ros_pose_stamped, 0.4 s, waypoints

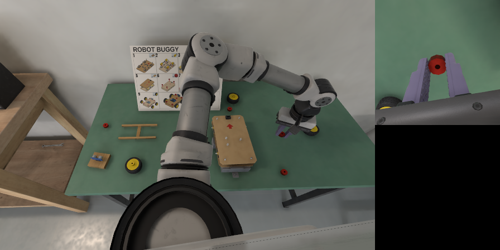R 541 -435 84, 1 -1 -100, 49 87 0, 21. Base. Head -7 54. Camera 242 -9 634, 58 -7 -81, -13 -99 0
pose: {position: {x: 0.5414, y: -0.4352, z: 0.0843}, orientation: {x: 0.254, y: 0.967, z: -0.002, w: 0.007}}
gripper: {position: 0.0214}
base: {forward: 0.0000, left: 0.0000, turn_left: 0.000}
head: {pan: -0.128, tilt: 0.948}

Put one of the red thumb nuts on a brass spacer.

pose: {position: {x: 0.5984, y: -0.3668, z: 0.1113}, orientation: {x: -0.136, y: 0.991, z: 0.002, w: 0.004}}
gripper: {position: 0.0133}
base: {forward: 0.0002, left: 0.0001, turn_left: 0.000}
